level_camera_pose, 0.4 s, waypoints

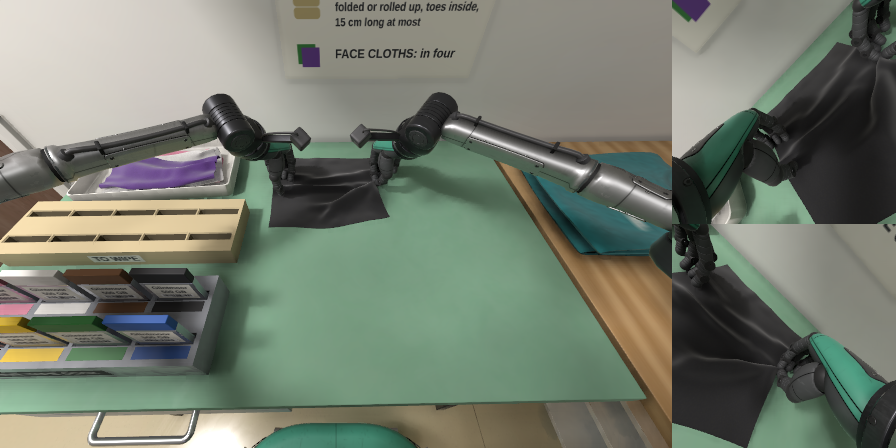R 98 404 461, -3 100 -4, -20 4 98, 2, tips 17 46 117, 21 60 122, 5 67 123, -13 68 122, -28 70 109. L -116 403 458, 2 100 -3, -21 -2 -98, 36, tips 15 -22 124, 21 -71 125, 5 -75 125, -13 -71 122, -27 -74 109. Base. Head 0 38. Camera 1218, 0 77 64, 100 0 0
R524601365497600496480504598002t500500500i500500500m500500500r500500500l500500500 L471601365502600497479498402036t500500500i500500500m500500500r500500500l500500500 B500500500 E500500

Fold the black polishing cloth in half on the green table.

R524601366497600495480504598002t499496503i499497501m500495501r500492500l500492500 L471601365501600496479497402028t500495500i500503499m499505500r500504500l500504500 B500499500
